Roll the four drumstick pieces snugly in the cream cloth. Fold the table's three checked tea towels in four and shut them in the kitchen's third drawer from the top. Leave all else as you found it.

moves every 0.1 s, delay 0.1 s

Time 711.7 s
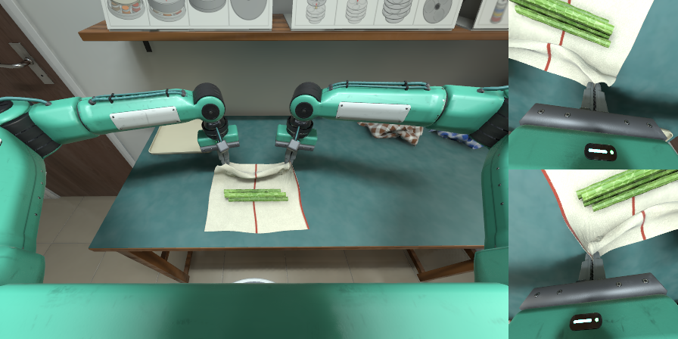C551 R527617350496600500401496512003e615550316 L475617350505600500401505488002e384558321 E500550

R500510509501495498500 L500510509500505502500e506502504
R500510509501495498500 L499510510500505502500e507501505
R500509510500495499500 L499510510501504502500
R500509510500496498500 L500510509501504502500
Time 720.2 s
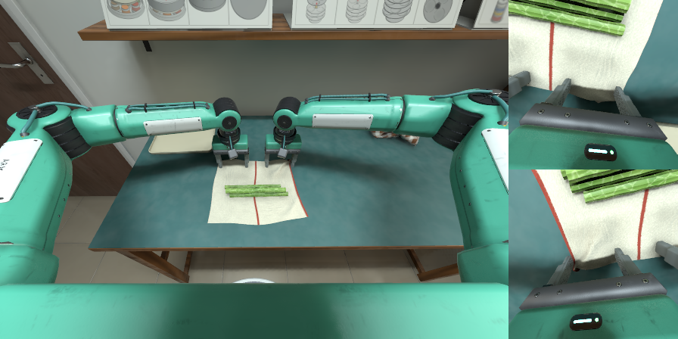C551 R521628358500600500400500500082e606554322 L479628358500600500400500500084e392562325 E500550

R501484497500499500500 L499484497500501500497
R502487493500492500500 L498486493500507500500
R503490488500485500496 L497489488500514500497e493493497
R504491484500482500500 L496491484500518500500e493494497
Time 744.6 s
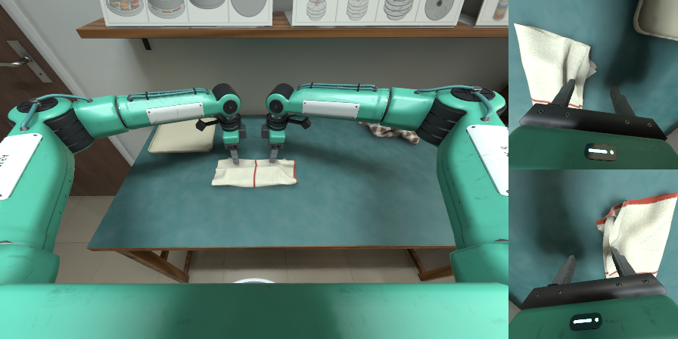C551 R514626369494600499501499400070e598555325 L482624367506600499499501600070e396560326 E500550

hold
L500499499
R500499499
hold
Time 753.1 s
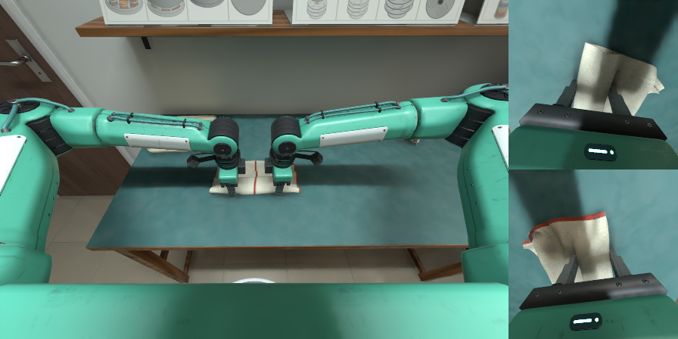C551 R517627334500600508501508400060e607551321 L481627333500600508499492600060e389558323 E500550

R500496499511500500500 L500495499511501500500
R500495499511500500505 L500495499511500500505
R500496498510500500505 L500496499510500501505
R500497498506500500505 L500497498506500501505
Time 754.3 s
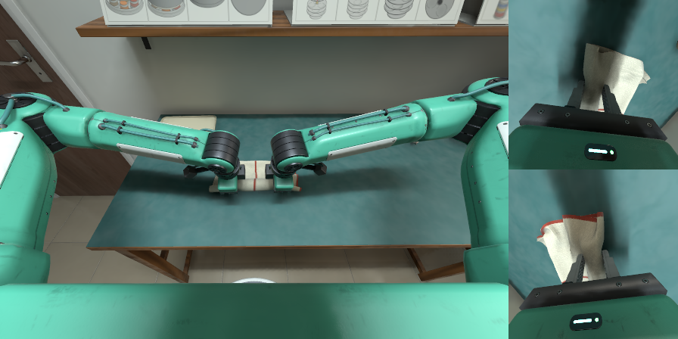C551 R517625334500596527501527404036e607549321 L481625333500596527499473596036e389556324 E500550

R500499499501500500497 L500499499501500500497
R500498499504500500496 L500498499504500500496
R500497498507500500495 L500496498507500500496
R500496497508500500500 L500496497508500500500
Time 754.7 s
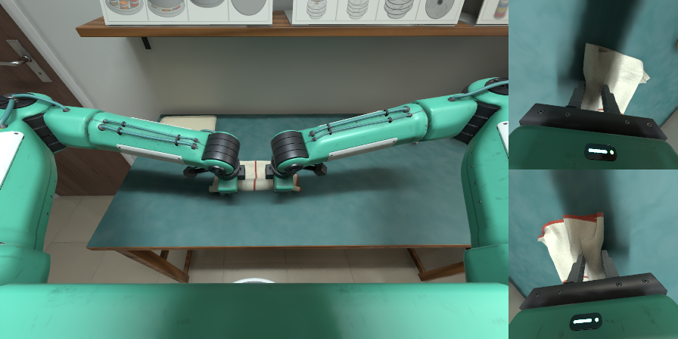C551 R517624334500595531501531405030e607549321 L481625333500595531499469595030e390556324 E500550

R500496497508500500497 L500496497508500500497
R501496498508500500500 L500496498508500500500
R501496497508500500497 L500496498508500500497
R500496497509500500500 L500496498509500501500
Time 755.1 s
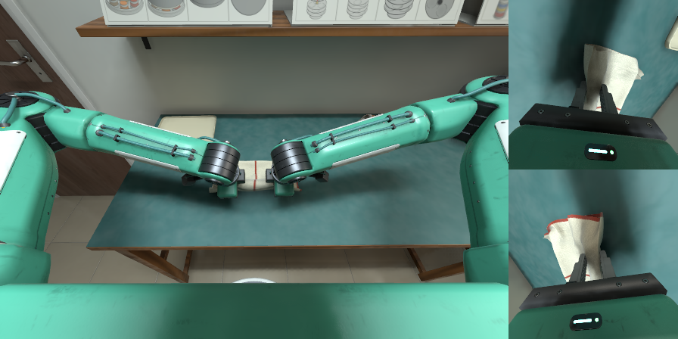C551 R517623333500591542501542409024e606549321 L481623332501591542499458591024e391556324 E500550

R500496498508500500500 L500497498508500501500
R500497499505500500500 L500497499505500500500
hold
R500499499 L500499499
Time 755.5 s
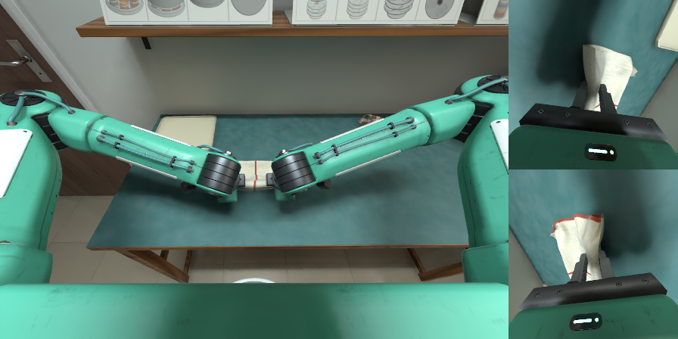C551 R517622333500587550501550413023e605549322 L481622332500587550499450587023e392556325 E500550

hold
hold
hold
hold
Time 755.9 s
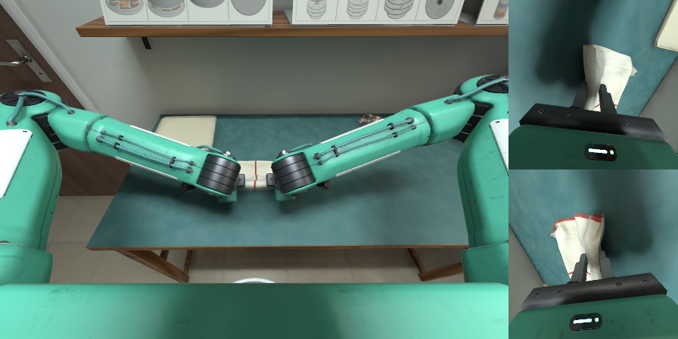C551 R517622333500587550501550413023e605549322 L481622332500587550499450587023e392556325 E500550

hold
hold
hold
hold
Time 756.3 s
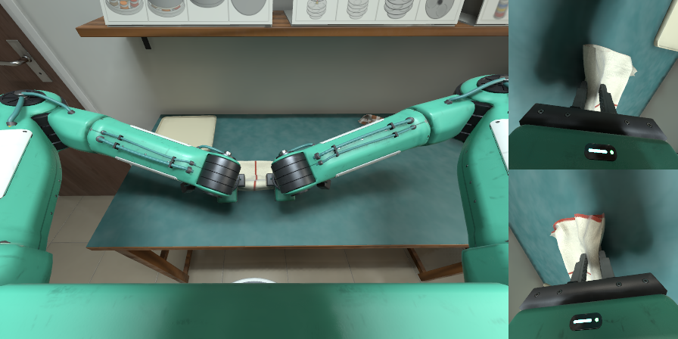C551 R517622333500587550501550413023e605549322 L481622332500587550499450587023e392556325 E500550

hold
hold
R500499499500500500511 L500499499500500500511
R500497499497500500500 L500497499497500500500
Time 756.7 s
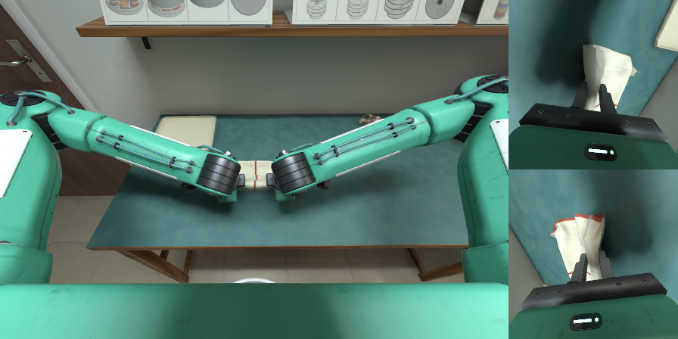C551 R517622333500587550501550413025e605549322 L481622332500587550499450587024e392556325 E500550

R500495498494500500510 L500495499495500500513
R500495498493500500500 L500494499493500500500
R500494499493500500513 L500495499492500500513
R500494501489500500500e504493497 L500495500488500500500
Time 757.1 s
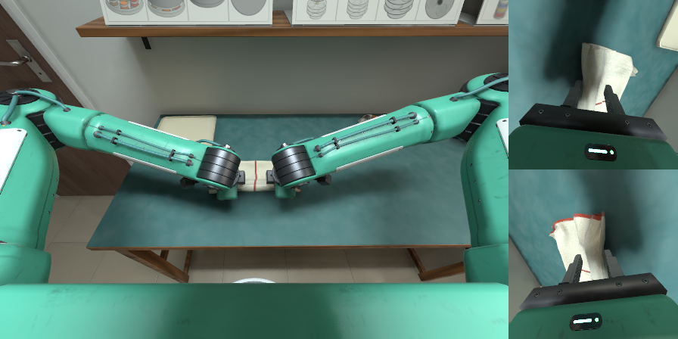C551 R517621332500590543501543410054e606547321 L481621332500591542499458591054e391554324 E500550

R500494502484500500514 L500494501484500500513
R499494502481500500500 L500494503482499500500
R500494502481500500513 L500494503481500499514
R500493502481500500500 L500494502481500499500
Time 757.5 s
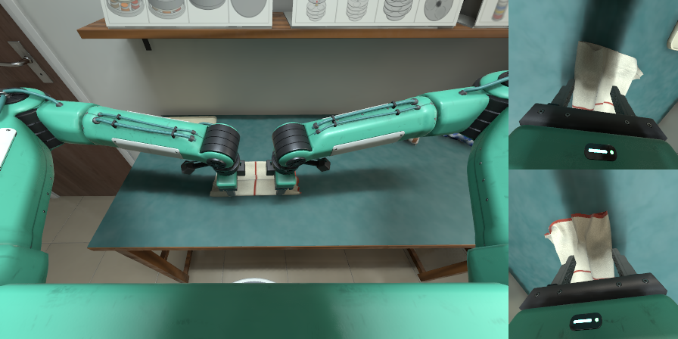C551 R517619333500598520501520402081e608546320 L481619333499598520499480598080e389554323 E500550

R500494501482500500500 L500494502483500500500
R499496501489500500500 L500496501489500500500
hold
hold
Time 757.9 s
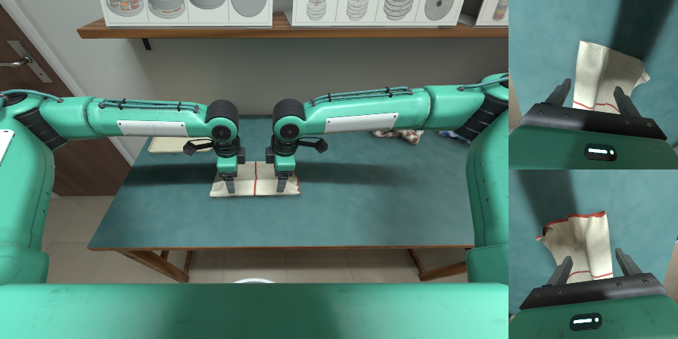C551 R517617334500600500501500400084e608548320 L481618334500600500499500600084e389555323 E500550

L500498498
R500499499500500500500
hold
R500500500496500500495 L500501500496500500495
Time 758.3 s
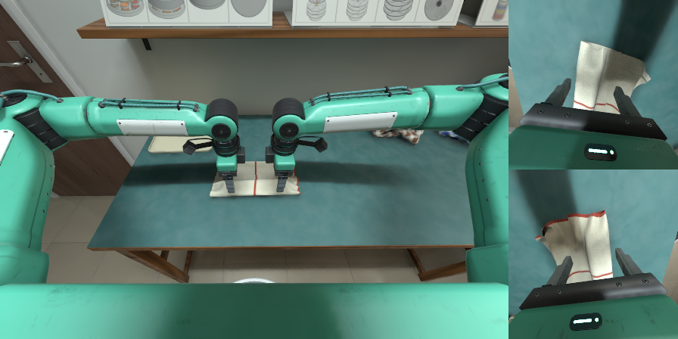C551 R517617334500600500501500400084e608548320 L481617334500600500499500600084e389555323 E500550

R500503502489500500500 L500504502489500500500e504504502
R500506504483500500495e493511505 L500506504483500500495
R500507505481500500495 L500506505481500499500
R500505505481500500495 L500506504481500499495
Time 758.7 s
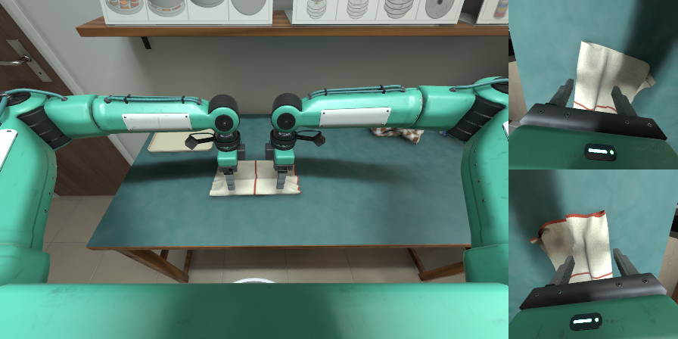C551 R517619336500598482501482402074e605551322 L481619335500598482499518598075e391557324 E500550

R500507503481500500495 L499508503481500500500
R500505502486500500495 L500505503486500500495
R500505500493500499495 L500504500493500500500
R500503498498500499496 L500504498499500500497
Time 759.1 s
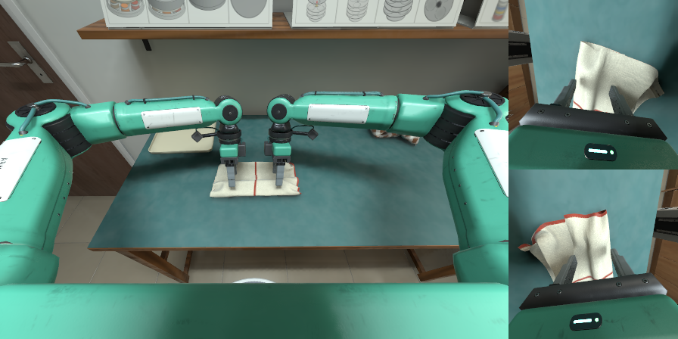C551 R517622337500592460501460408064e602557323 L481623336500591459499541591065e394563325 E500550

R500503498 L500504498
R500503499 L500503498
R500504499 L500503498
R500504498 L500504498
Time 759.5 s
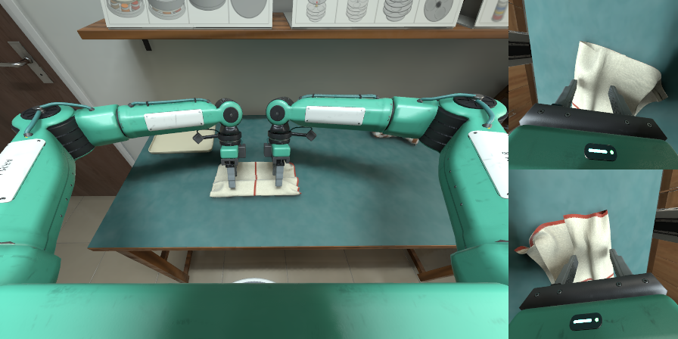C551 R517624337500591459501459409063e602558324 L481624336500591459499541591062e394564326 E500550

R500504498 L500504498
L500503499
R500501499
hold
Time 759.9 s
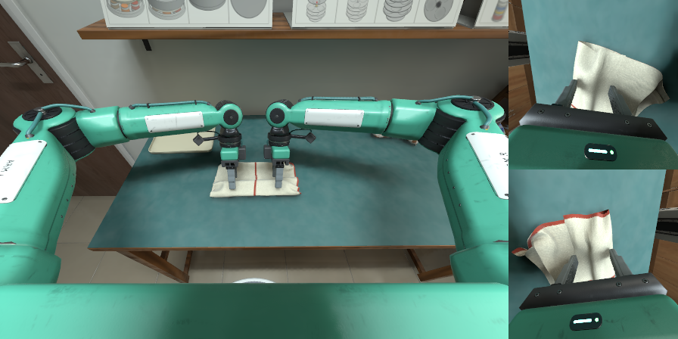C551 R517625337500591459501459409063e602559324 L481626336500592460499540592061e394565326 E500550

hold
R500501500500500500496 L500502499499500500497
R500501501 L500502500
R500501501500500500496 L500502501499500500496
R500501501500500500496 L500502501
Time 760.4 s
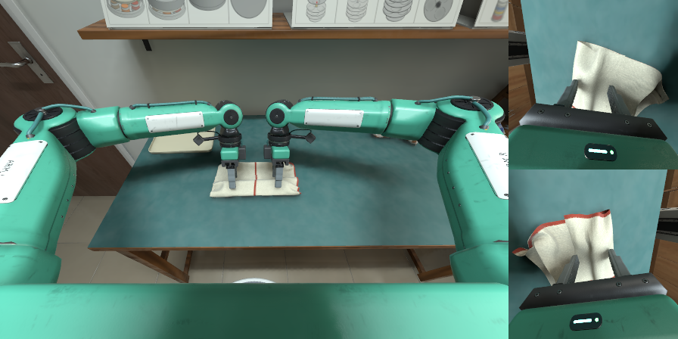C551 R517626337500591459501459409056e602559324 L481626337500592460499540592054e394565326 E500550

R500501501500500500496 L500502501500500500496
R500501502500500500496
R500501502500500500496 L500502501500500500497
R500501502500500500496 L500502502
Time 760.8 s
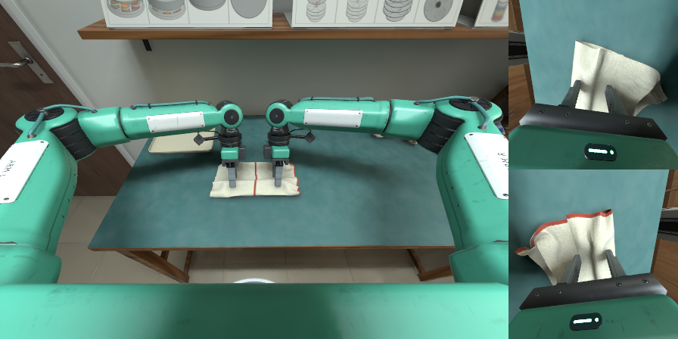C551 R517626338500591459501459409047e601560324 L481626337500592460499540592045e394565326 E500550

R500501501500500500496 L500502502500500500497
R500501501500500500496 L500502503
R500501502500500500496 L500502502500500500497
L500502502
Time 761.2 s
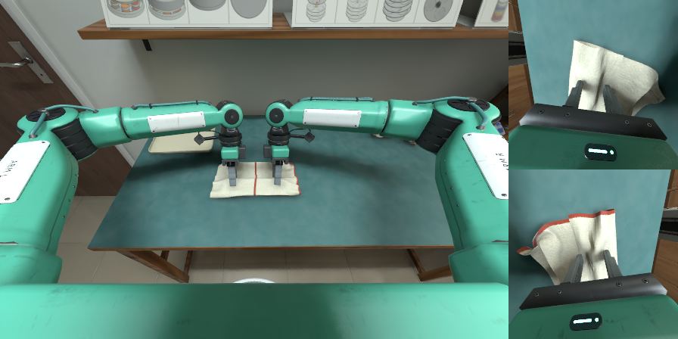C551 R517627339500591459501459409037e601560325 L481627338500591460499540591037e395565326 E500550

hold
hold
R501500501501500500500
R501501500504500500500 L500502500503500500500
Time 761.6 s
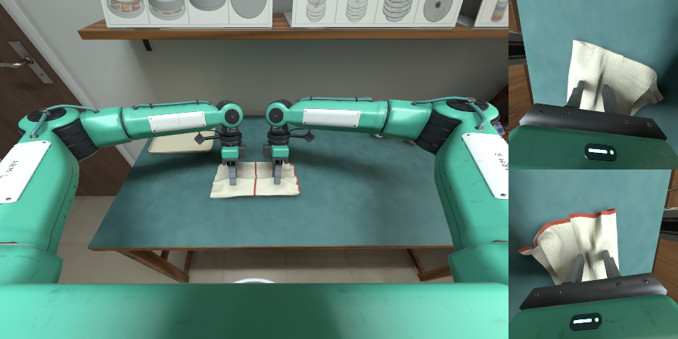C551 R517627339500591460501460409037e601560325 L481627339500591459499541591036e395565326 E500550

R500501500507500501500 L500503500507500500500
R500502499508500501500 L500503500509500500500
R500502500507500500496 L500503500508500500497
L500502501
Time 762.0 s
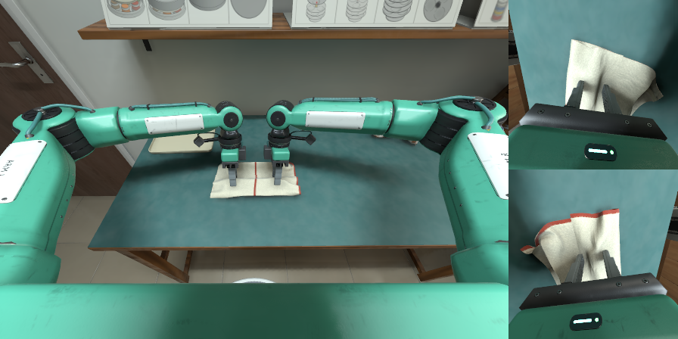C551 R517627339500595469502469405035e603559324 L481627339500595469499531595034e393564326 E500550

R500501502499500500496 L500503502499500500496
R500501503497500500500 L500503503497500500500
R500501503496501500496 L500503503497500500496
R500501502496500500500 L500503503497500500500
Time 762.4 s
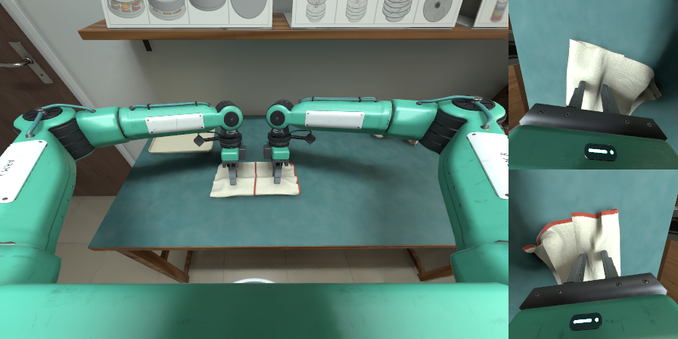C551 R517627340500594466501466406029e602559324 L481627340500594465499535594029e394565326 E500550

R500502502497500500497 L500503503497500500496
hold
hold
R500502499500500500500
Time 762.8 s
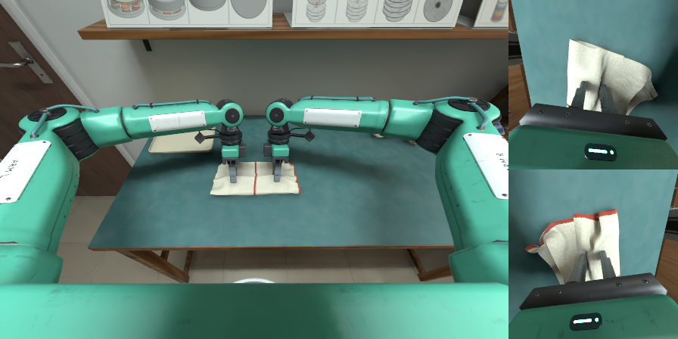C551 R517627341500593463501463407026e601560324 L481627340500592462499538592026e395565327 E500550

hold
R500502499501500500500
R500502500505500500500 L500503500505499500500
R500501501509500500500 L500503501510499500500
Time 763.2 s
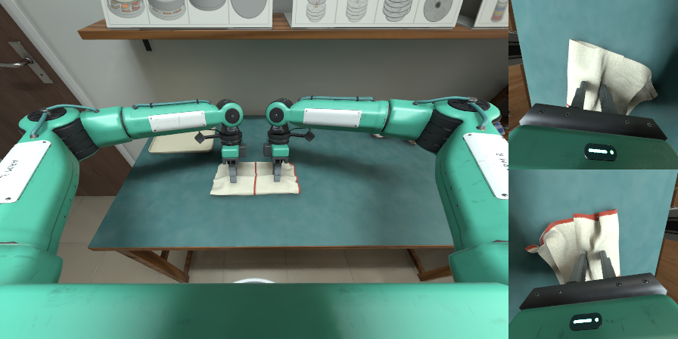C551 R517627341500594465501465406026e601560324 L481627340500593464499536593026e395565326 E500550

R500501501511500500500e504491498 L500503501512500500500
R500501501511500500500 L500502501512500500500e495493498
R500501501511500500500 L500502501512500500500
R500501501511500501500 L500502502512500500500
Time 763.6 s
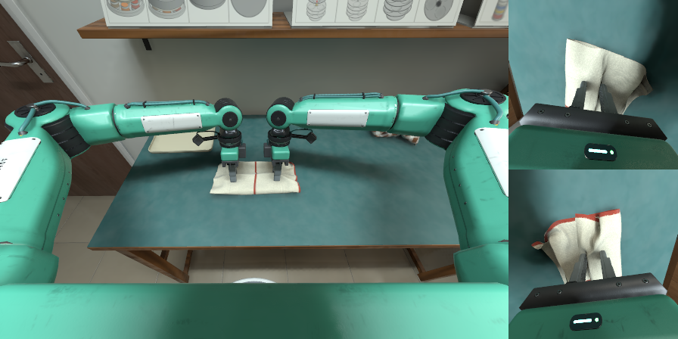C551 R517626342500598479501479402026e603555323 L481626341500598479499521598026e392562325 E500550

R500501500508500500500 L500503501508500500500
R501502500504500500500 L500503500
hold
R500500500499500500500 L500500500500500500500
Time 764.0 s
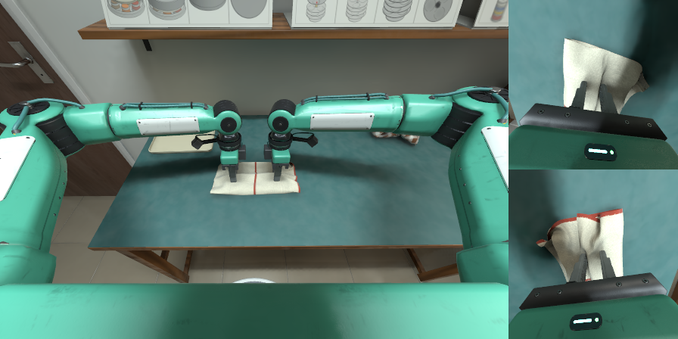C551 R517626343500599487501487401026e604554323 L481626342500599486499514599025e392561325 E500550

hold
R500500499
hold
hold
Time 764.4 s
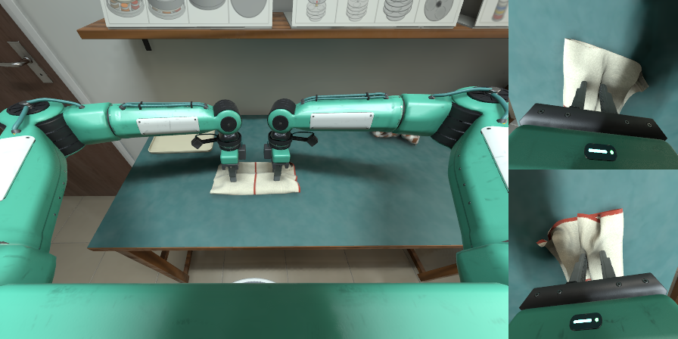C551 R517626342500599485501485401026e604554323 L481626342500599485499515599025e392561325 E500550

hold
R500499499501500500503 L500500500501500500503
R500497500503500500500 L500498501502500500500
R500495502504500500500 L500495502504500500500
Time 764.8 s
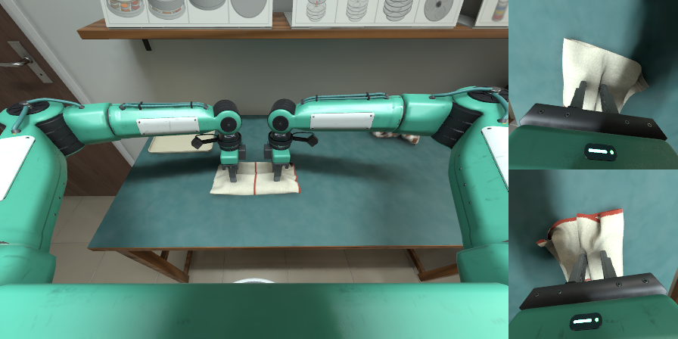C551 R517626342500599487501487401029e604554322 L481626342500599486499514599028e392560325 E500550

R500493502505500500500 L500493502506500500500
R500493501506500500512 L500494502507500500512
R500496499508500500500 L500497499507500500500
R500500496508500500514 L500500496508500500515
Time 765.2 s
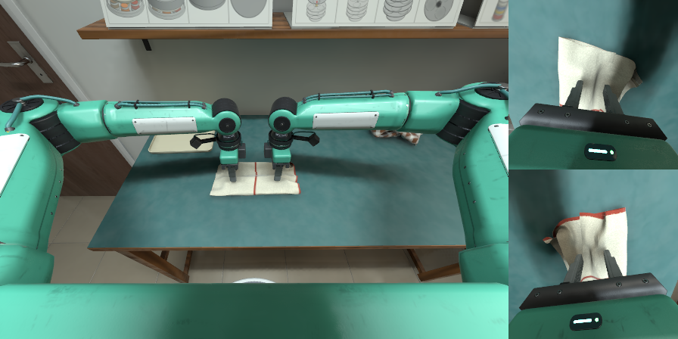C551 R517623343500600496501496400041e605552322 L481624343500600495499505600040e391558324 E500550

R500501493505500500500 L500501493
R501500491502500500515 L500500490502500500514
R501500490 L500500489
R500500489500500500514 L500500489500500500515
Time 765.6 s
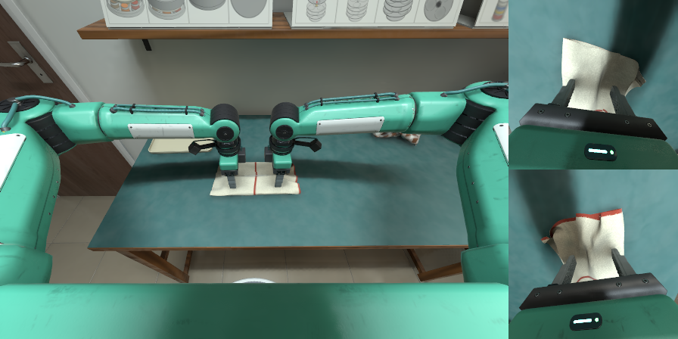C551 R517624340500600501501501400070e607551321 L481624339500600500499500600069e390558324 E500550

R500500489 L500500490
R500501490 L500500490
R500503494 L501502493
R499505497 L501505497
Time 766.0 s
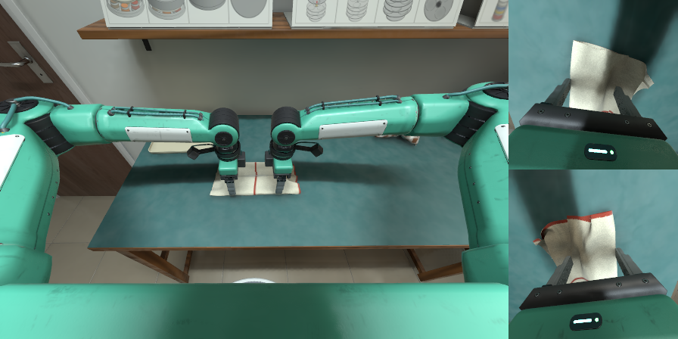C551 R517625337500600501501501400084e607552321 L481625336500600500499500600084e389559324 E500550

R499506499 L500507499
R500507499 L500507499
R500507499 L500507499
R501507499e498502501 L500507499501500500497
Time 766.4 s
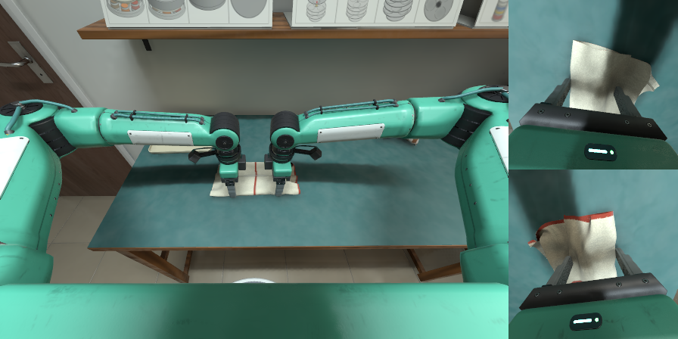C551 R517627337500600500501500400084e607554322 L481628336500600500499500600084e389561324 E500550

R500506499 L499506498
R500501495500500500497 L500501495
R500500493 L500500493
R501499493501500500497 L500499493500500500497
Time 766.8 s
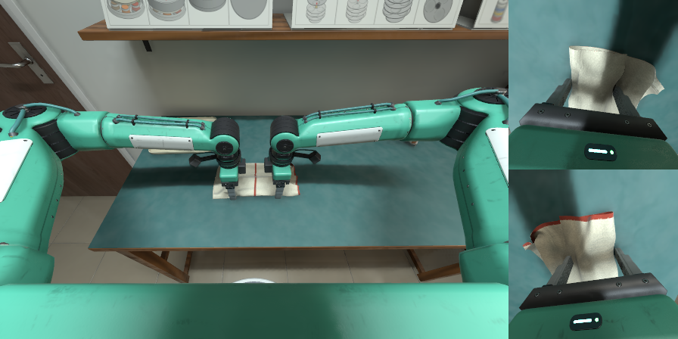C551 R517630335500600500501500400081e607554321 L481630334500600501499499600082e389562324 E500550

R500499493 L500499494
R500499493 L500499493
R500500493 L500500493
R500500493 L500500493
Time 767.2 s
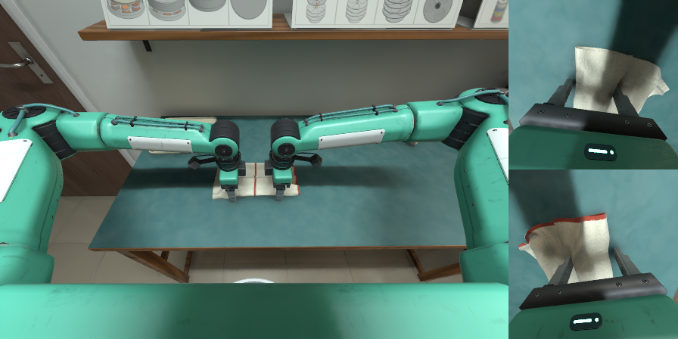C551 R517630332500600501501501400080e607554321 L481630332500600500499500600079e389562323 E500550

R500499493500500500497 L500499493
R500499493500500500496 L500499493500500500497
R500499493 L500500493
R500500493 L501500494
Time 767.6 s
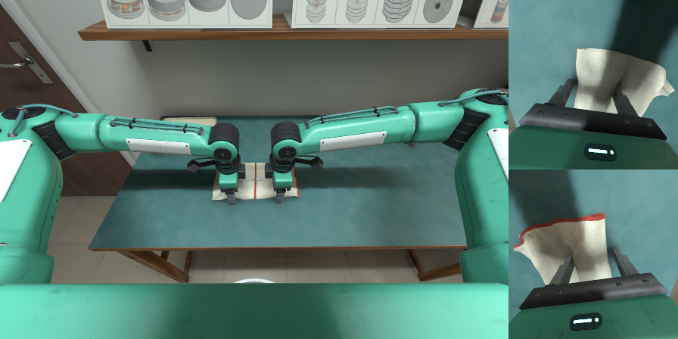C551 R517630330500600501501501400076e607554321 L481630329500600500499500600076e389562323 E500550

R500500495 L501499496
L500499498
R500499499
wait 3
R500498500 L500498500
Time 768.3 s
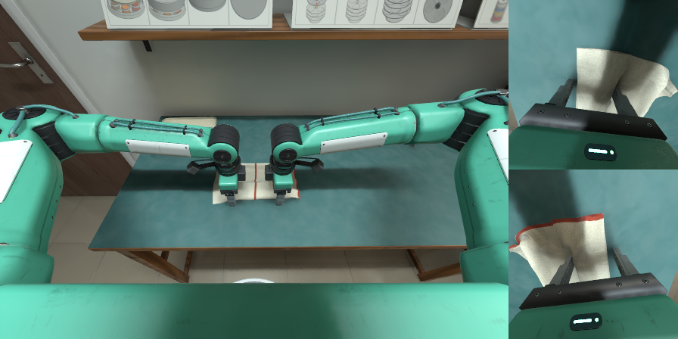C551 R517630329500600501501501400076e607554321 L481630328500600500499500600076e389562323 E500550

R500497501 L500497501
R500497502 L500497502
R500497502499500500497 L500497502e502495501
R500496502498500500497e500498500 L500496502499500500500
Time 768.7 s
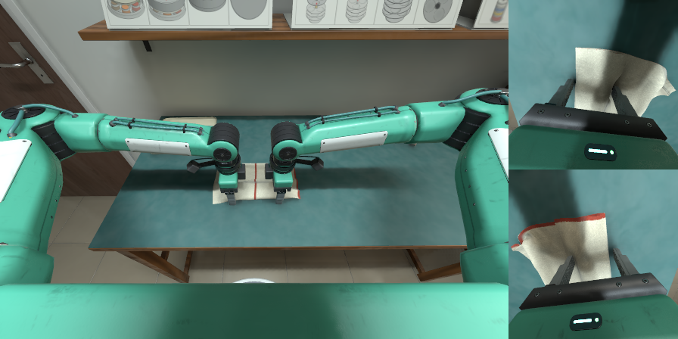C551 R517628330500600500501500400073e607554321 L481629329500600500499500600076e389561324 E500550

R500494502498500500500 L500494502497500500496
R500493503497500500500 L500493503497500500500
R500495503497500500497 L500495503497500500497
R500495503497500500500 L500495503497500500500
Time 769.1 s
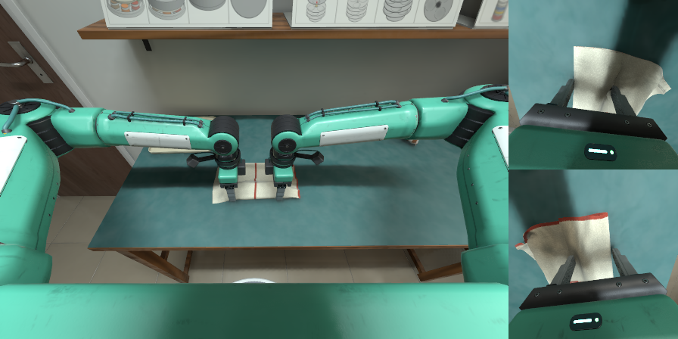C551 R517626332500600496501496400070e607553321 L481626331500600495499505600069e389559324 E500550

R500495503497500500500 L500495503497500500500
R499497503496500500500 L500497503496500500500
R499500502495500500500 L500500502495500500500
R500502502494500500500 L500502502494500500500
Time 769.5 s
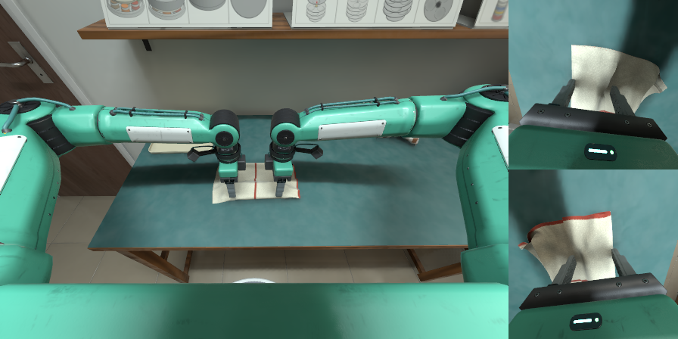C551 R517625333500600490501490400070e607553321 L481626332500600490499510599069e390560324 E500550

R500502502495500500497 L500503502494500500500
R500503501497500500500 L500503501
R500503499 L500503499
R501503498 L500503499
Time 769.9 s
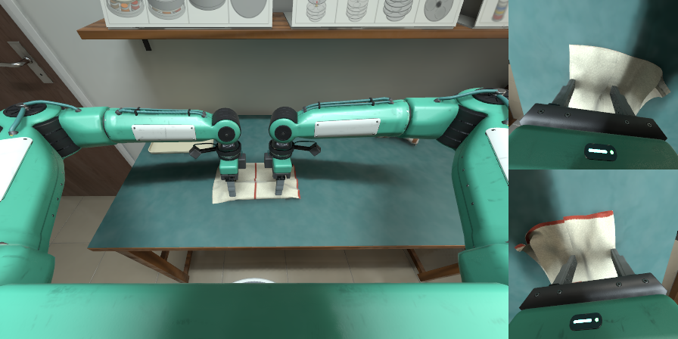C551 R517627334500599485501485401067e606555322 L481627333500599484499516599069e390561324 E500550

R500503499 L500503499
hold
hold
hold
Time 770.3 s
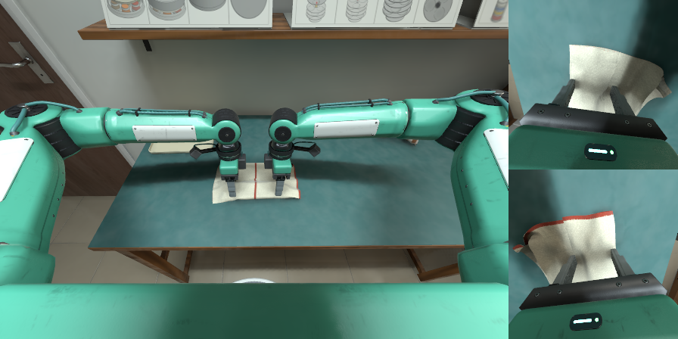C551 R517627334500599485502485401067e606555322 L481627333500599484499516599069e390561324 E500550

R500502499500500500497 L500503499501499500496
R500502500500500500496 L500503500500499500500
R500502502499500500500 L499504502499500500496
R501502503499501500496 L500503503499500500500
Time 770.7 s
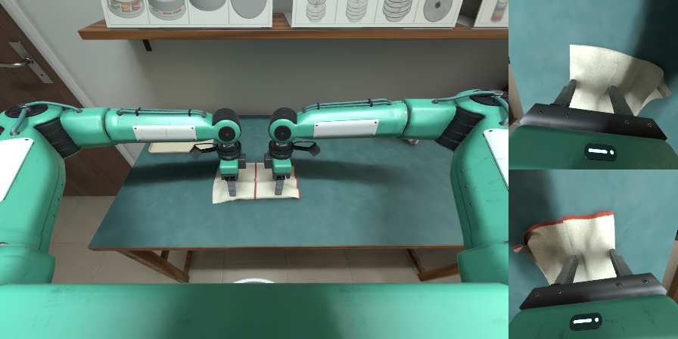C551 R517627334500599483502483401063e606555322 L481627334500598482499518598063e390562325 E500550

R501502503499500500500 L500503504500500500496
R500502503499500500495 L500503503500500500500
R500502502499500500500 L499503503499500500496
R501502503499500500496 L499503503
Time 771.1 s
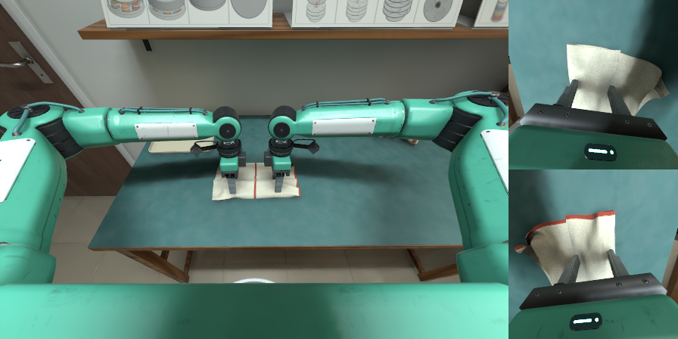C551 R517627336500598481501481402055e605556322 L481627335501598480499520598056e391562325 E500550

R501501502499500500500 L500503502499500501496
R500501503499500500496 L500503502
R500501503 L500503503500500500496
R500501504502500500497 L499502503502500500500
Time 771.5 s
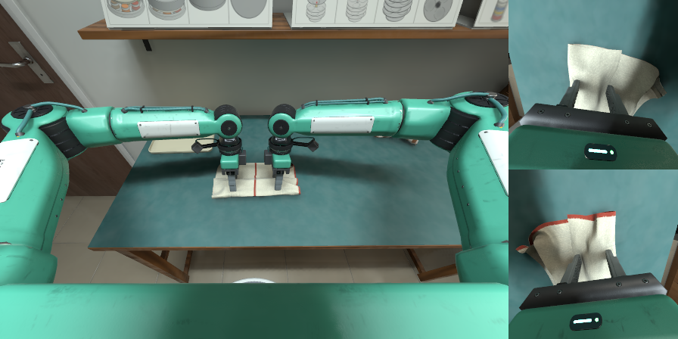C551 R517627337500598478501478402048e605557323 L481627336500598478499522598049e392563325 E500550

R500501504505500500500 L499502504505500500497
R500501505506500500500 L500502504507500500500
R500501505507500500500e499494500 L500502505507500500500
R501501505507500500500 L500502505507500500500
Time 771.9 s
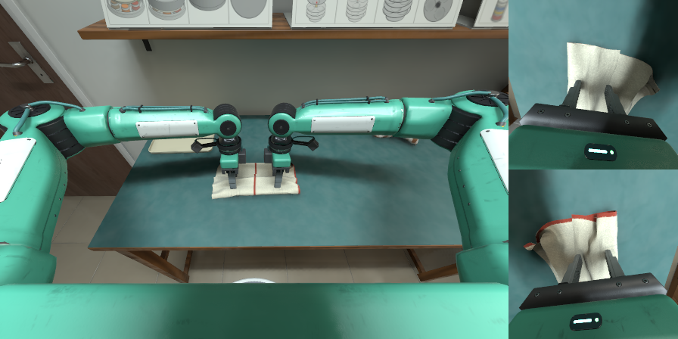C551 R517627339500599485501485401046e605555323 L481627339500599485499515599046e391561325 E500550

R501501506507500500500 L500502505507500500500
R501501505507500500500 L500502505507500500500
R500500504506500500500 L500501504506500500500
R500501503504500500500 L500502502505499500500
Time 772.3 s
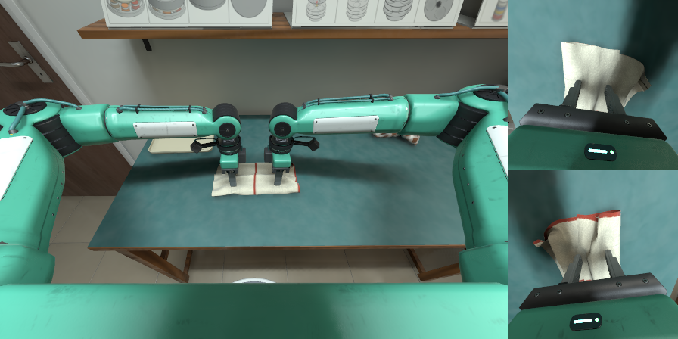C551 R517626341500600494501494400045e605553322 L481626341500600493499507600046e391560325 E500550

L500502501
L500502500501500500500
hold
L500503499
